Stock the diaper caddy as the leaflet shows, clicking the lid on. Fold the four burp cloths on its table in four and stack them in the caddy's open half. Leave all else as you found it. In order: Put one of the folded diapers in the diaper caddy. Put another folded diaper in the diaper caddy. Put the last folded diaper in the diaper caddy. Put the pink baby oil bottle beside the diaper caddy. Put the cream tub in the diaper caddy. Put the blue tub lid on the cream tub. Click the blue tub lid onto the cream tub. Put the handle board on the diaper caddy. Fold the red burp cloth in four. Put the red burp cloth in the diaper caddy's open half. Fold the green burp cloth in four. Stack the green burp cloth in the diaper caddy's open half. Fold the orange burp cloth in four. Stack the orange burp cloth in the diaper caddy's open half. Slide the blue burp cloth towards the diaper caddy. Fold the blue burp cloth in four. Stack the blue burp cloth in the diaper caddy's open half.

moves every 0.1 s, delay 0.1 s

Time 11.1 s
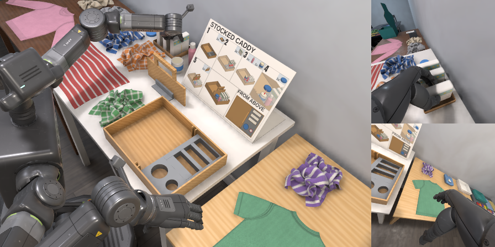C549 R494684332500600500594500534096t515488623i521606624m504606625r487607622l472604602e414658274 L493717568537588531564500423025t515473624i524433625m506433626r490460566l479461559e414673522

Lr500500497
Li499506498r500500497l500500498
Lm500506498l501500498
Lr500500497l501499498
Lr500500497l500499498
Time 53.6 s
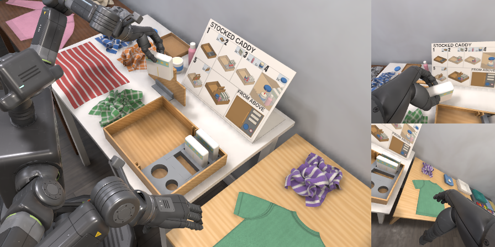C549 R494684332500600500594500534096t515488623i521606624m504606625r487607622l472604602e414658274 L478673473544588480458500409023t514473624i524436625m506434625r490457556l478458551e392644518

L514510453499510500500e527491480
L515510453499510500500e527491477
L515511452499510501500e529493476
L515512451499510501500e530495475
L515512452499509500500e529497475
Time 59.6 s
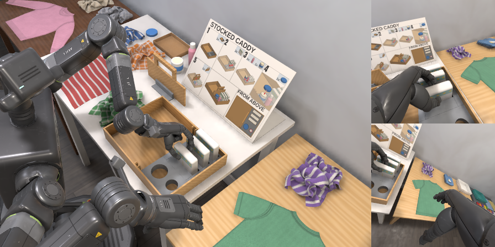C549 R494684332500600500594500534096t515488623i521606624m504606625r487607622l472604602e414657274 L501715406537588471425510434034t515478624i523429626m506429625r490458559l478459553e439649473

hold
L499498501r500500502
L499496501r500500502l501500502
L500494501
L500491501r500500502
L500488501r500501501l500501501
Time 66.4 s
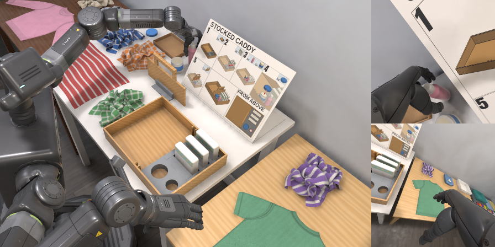C549 R494684332500600500594500534096t515488623i521606624m504606625r487607622l472604602e414658274 L509720548500600500430500429062t515492624i523415626m506415625r490459566l478461560e413671522

hold
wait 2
Lt500496500i500502500m500503500
Lt500494500i500504500m500505500
Li500504500m500505500
Lt500495500i500505500m500505500
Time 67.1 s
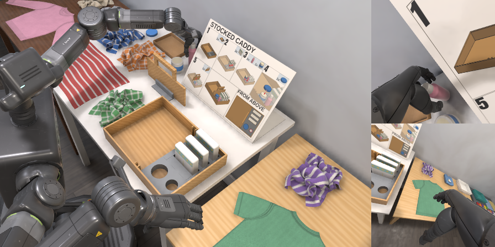C549 R494684332500600500594500534096t515488623i521606624m504606625r487607622l472604602e414658274 L509721548500600500430500429055t515488624i523418626m506418625r490459566l478461560e413671522

Lt500496500i500505500m500505500
Lt500496500i500505500m500505500
Lt500496500i500505500m500505500
Lt499496500i500505500m500505500
Lt499496500i500506500m500505500
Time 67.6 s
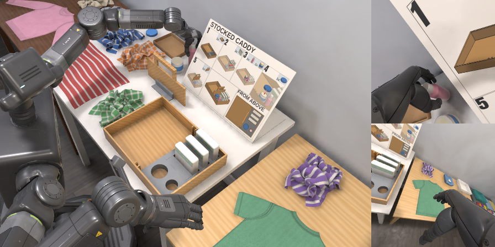C549 R494684332500600500594500534096t515488623i521606624m504606625r487607622l472604602e414658274 L509721548500600500430500429043t516482624i523424626m506425625r490459566l478461560e413671522

Lt500496500i500506500m500505500
Lt500496500i500506500m500505500
Lt500501500i500506500m500501500
Lt500498499i500502499m500502499
Lt501491498i500503499m500504498r500500499l500499499
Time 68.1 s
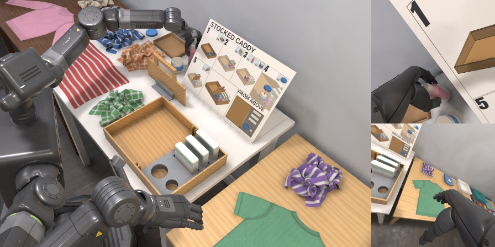C549 R494684332500600500594500534096t515488623i521606624m504606625r487607622l472604602e414658274 L509720548500600500430500429034t515480625i524433626m506430626r490459566l478461560e413671522

Lt501487498i500503499m500505498r500500497l501500497
Ll501499497
Li499504499r500500497
Li499505499r500500497l501499498
Lm499506499l500500498
Lr500500497l500500498
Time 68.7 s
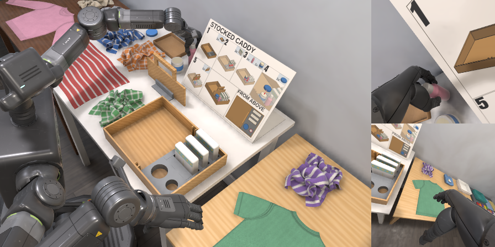C549 R494684332500600500594500534096t515488623i521606624m504606625r487607622l472604602e414658274 L509721548500600500430500429031t515478624i524432625m507431625r490459562l479460556e413671522

hold
Lm500505498r500499497l500499498
L499497500
L499493500
L499486500r499499498l500499498
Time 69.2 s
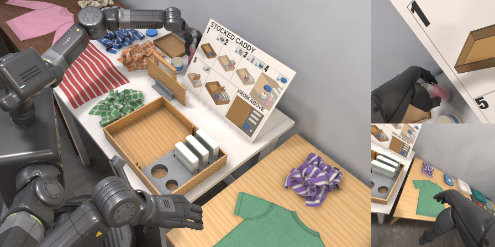C549 R494684332500600500594500534096t515488623i521606624m504606625r487607622l472604602e414658274 L509720548500600500430500429031t515478624i524432626m506431625r490459558l479459553e413671522

L499479500
L499472500
L500466500t500489497m500506498r500499499
L498463498499500500500t501487497i499506498
L496463496t501486497i499507498m500507498e502484493
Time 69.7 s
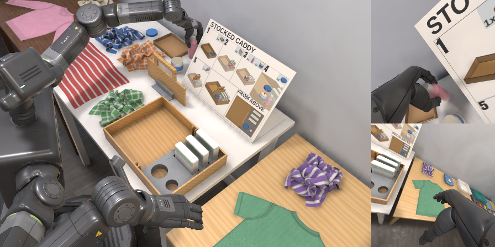C549 R494684332500600500594500534096t515488623i521606624m504606625r487607622l472604602e414658274 L510708548500600500430500429031t515478624i524432626m506431625r490458556l478458551e413667520

L492463492e496482495
L488463487e491481497
L484464482
L480465478
L479464475
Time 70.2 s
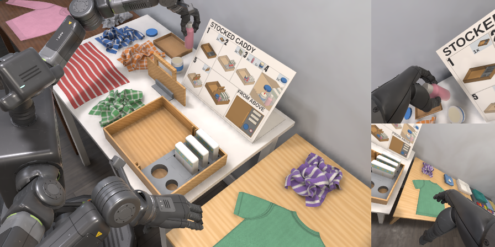C549 R494684332500600500594500534096t515488623i521606624m504606625r487607622l472604602e414658274 L505690541500600500430500429031t515477624i524433625m506431625r490457556l478458551e410659518

L478465473
L479470470500502500500
L481475466500504500500e485486499
L482482461500506501500e485488499
L484489456499509501500e489490499
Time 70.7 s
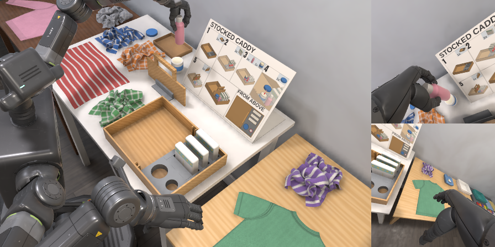C549 R494684332500600500594500534096t515488623i521606624m504606625r487607622l472604602e414658274 L495675526501600500427501431031t515477624i524433625m506431625r490457556l478458551e402651519

L486494451499511500500e491493500
L487497449500512500500e493495499
L487498448500512500500e496495498
L488499448499512501500e499494496
L488498447499512500500e500493495
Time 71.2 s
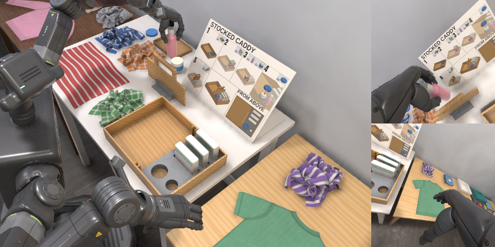C549 R494684332500600500594500534096t515488623i521606624m504606625r487607622l472604602e414658274 L489673503500600500417500445031t515477624i524433625m506431625r490457556l478458551e397647518

L488499447500513500500e502493494
L489500448500512500500e505493493
L490501448499512500500e508492490
L492503447499512500500e511492488
L495504447499512500500e513491486
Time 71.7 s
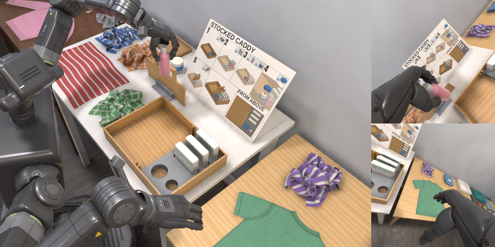C549 R494684332500600500594500534096t515488623i521606624m504606625r487607622l472604602e414658274 L483674473500600500406500466031t515477624i524433625m506431625r490457556l478458551e399643515

L498504448500511500500
L498507447500512501500
L499507448499512500500
L499507449499511500500e520493478
L499507448499511500500e520492475
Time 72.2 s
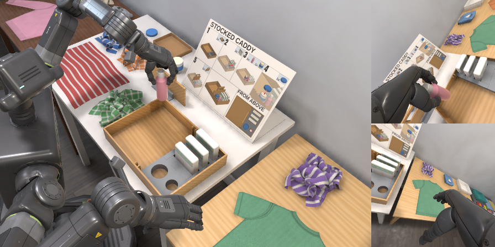C549 R494684332500600500594500534096t515488623i521606624m504606625r487607622l472604602e414658274 L482677446500600500401500486031t515477624i524433625m506431625r490457556l478458551e408640506

L499507447500511500500e521493473
L499506448500511500500e521495472
L499506448499512500500e521497471
L500507449499511500500e521498470
L500508449499511499500e521500468
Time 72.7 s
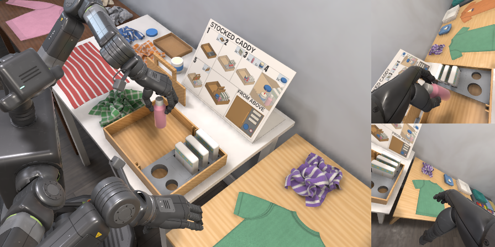C549 R494684332500600500594500534096t515488623i521606624m504606625r487607622l472604602e414658274 L482681418499600500400499506031t515477624i524433625m506431625r490457556l478458551e419636492

L502509450500511499500e521501466
L506511452500510500500e522505466
L510513457499509500500e522508466
L514517461499508500500e521512469
L515521469500507499500
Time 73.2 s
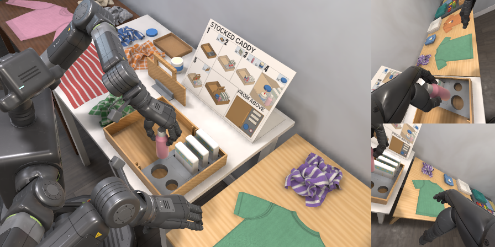C549 R494684332500600500594500534096t515488623i521606624m504606625r487607622l472604602e414658274 L486687394499600500403499523030t515477624i524433625m506431625r490457556l478458551e430638475

L513522477500505499500e520520481
L509524484499503500500e520524489
L505526491499502500500
L501526496
L499523500e510517501
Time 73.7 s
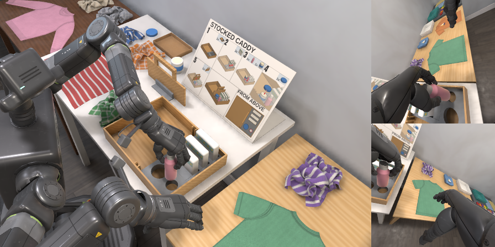C549 R494684332500600500594500534096t515488623i521606624m504606625r487607622l472604602e414657274 L492700384499600500405499530030t515477624i524434625m506431625r490457556l478458551e439647467

L499518501e510518502
L499512501t500487497i499505499m500508497e507513501
L499506501
hold
hold
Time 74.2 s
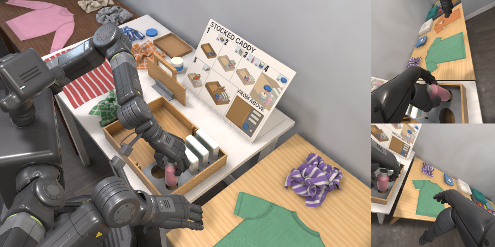C549 R494684332500600500594500534096t515488623i521606624m504606625r487607622l472604602e414658274 L492708384500600500405500530030t515477624i523434625m506431625r490457556l478458551e443654468

hold
L499500501
hold
L499502500
L499504500
L499507500
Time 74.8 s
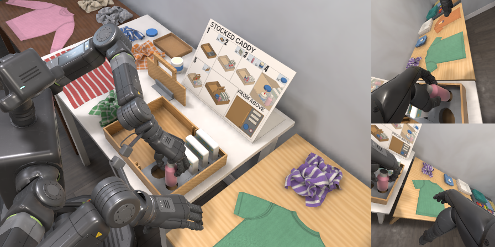C549 R494684332500600500594500534096t515488623i521606624m504606625r487607622l472604602e414658274 L492708384500600500405500530030t515477624i523434625m506431625r490457556l478458551e443654468

L499508501e505510500
L499509501e507514499
L499510501e506513500
L499510500e505511499
L499511500
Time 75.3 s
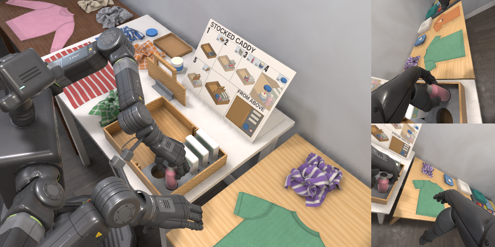C549 R494684332500600500594500534096t515488623i521606624m504606625r487607622l472604602e414658274 L492713384500600500405500530030t515477624i523434625m506431625r490457556l478458551e445659468

L499509500
L499507501e504509500
L499505501e504512501
L499503501e505514500
Le503508499
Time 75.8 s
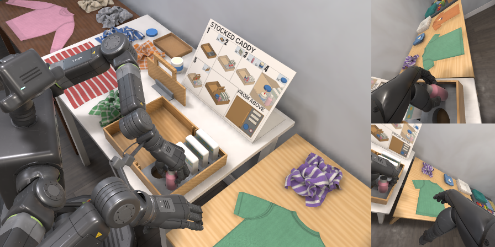C549 R494684332500600500594500534096t515488623i521606624m504606625r487607622l472604602e414658275 L492718384500600500405500530030t515477624i523434625m506431625r490457556l478458551e447664469

hold
L499499501
hold
Lt499486497
Lt499493499i500502500m500504499
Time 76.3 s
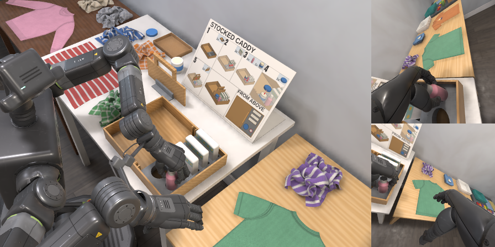C549 R494684332500600500594500534096t515488623i521606624m504606625r487607622l472604602e414658275 L492719384500600500405500530030t515477624i523434625m506431625r490457556l478458551e448666469

Lt501500500i500501500m500501500
Lt501501500i500499500m500499500
Lt501501500i500498500m500498500
Lt500501500i500497500m500497500
Lt500502500i500497500m500497500
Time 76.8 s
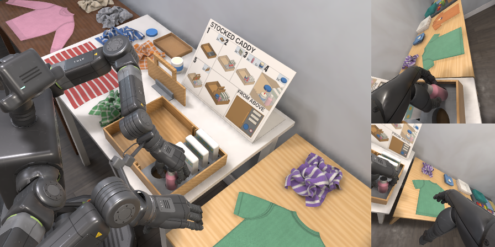C549 R494684332500600500594500534096t515488623i521606624m504606625r487607622l472604602e414658275 L492719384500600500405500530034t515479624i524432625m506429626r490457556l478458551e448666469

Lt500509500i500490500m500492500r500500503l501502502
Lt500507500r500501504l501503503
Lt500504500i500493500r500502507l500502505
hold
Li500499500r500500504l500500503
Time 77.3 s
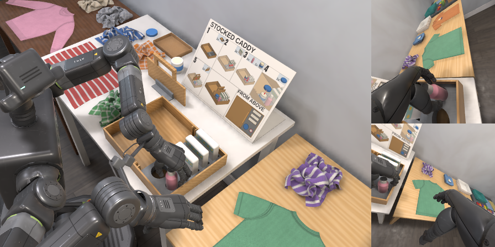C549 R494684332500600500594500534096t515488623i521606624m504606625r487607622l472604602e414658275 L492719384500600500405500530050t515486624i524422625m506421626r490459561l478461555e448666469

Lr500500502
Lr500500502l501500502
hold
Lr500500502l501500502
hold
L499497500l500500501
L499494500
L499489501
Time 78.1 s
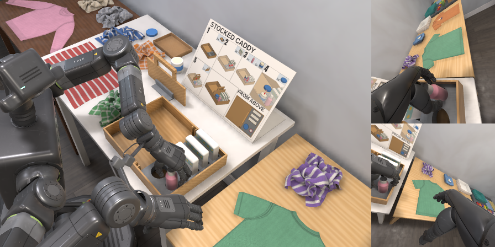C549 R494684332500600500594500534096t515488623i521606624m504606625r487607622l472604602e414658275 L492718384500600500405500530050t515486624i524421625m506421626r490459566l479461559e448666469

L499484501
L499478501
L499474501
L499472501e495486497
L499475501e495486496
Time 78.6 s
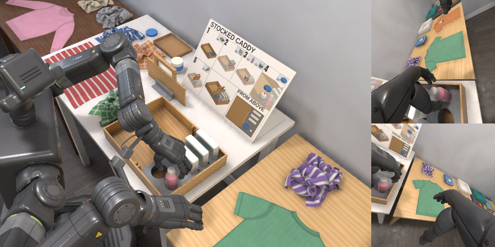C549 R494684332500600500594500534096t515488623i521606624m504606625r487607622l472604602e414658275 L492709384500600500405500530050t515486624i524421625m506421626r490459566l479461559e447663469

L499480500
L499487501
L499491501
hold
hold
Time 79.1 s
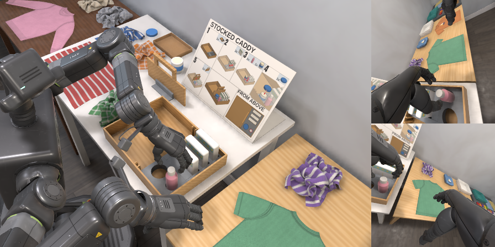C549 R494684332500600500594500534096t515488623i521606624m504606625r487607622l472604602e414658275 L492701384500600500405500530050t515486624i524421625m506421626r490459566l479461559e445658468

hold
L498498505500499500500t500502500i500497500m500497500e497495503
L496495511500498500500t500508500i500491500m500492500e494491508
L493491520500496499500t500512500i500488500m500488500e492489513
L491489527500495500500e491492520
L490485535500493500500t500505500e488492527
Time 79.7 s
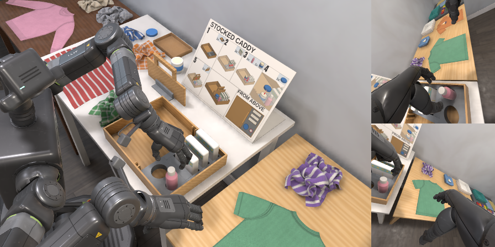C549 R494684332500600500594500534096t515488623i521606624m504606625r487607622l472604602e414658274 L490700388500600500404500528064t515493625i524413626m506413626r490459566l479461559e443655471

L489484540500492500500e485490528
L488483544500491500500
L488484545500491500500
L490486546500491500500
L491488548501490500500
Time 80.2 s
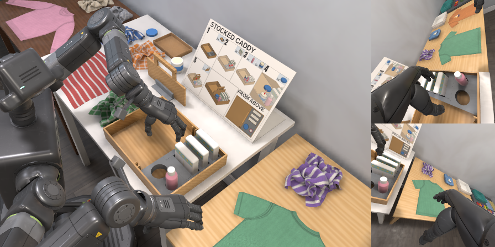C549 R494684332500600500594500534096t515488623i521606624m504606625r487607622l472604602e414658274 L485692408501600499401501514074t515498624i524409625m506408626r490459566l479461559e435651487

L493491550501489501500e477496530
L494493552500489501500
L495495554500488500500
L495496553500488500500
L496495554501488500500
